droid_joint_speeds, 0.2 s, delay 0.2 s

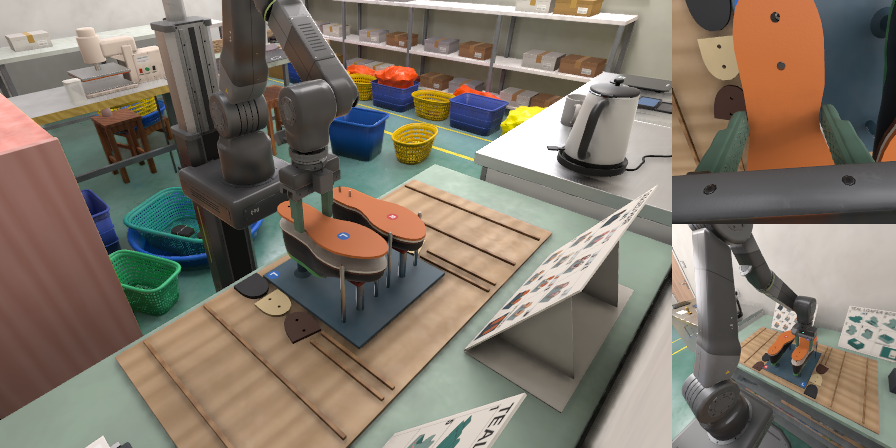R joints 8 30 99 0 51 -7, 470 -125 195, 0 -1 -100, 2 100 -1, 62. Torso joints 505. Base. Camera 997 -575 650, -59 58 -56, 71 70 -3

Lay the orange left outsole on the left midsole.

[0.00, 0.10, 0.05, 0.00, -0.15, 0.00, 0.48, 0.000, 0.000, 0.000, 0.00]
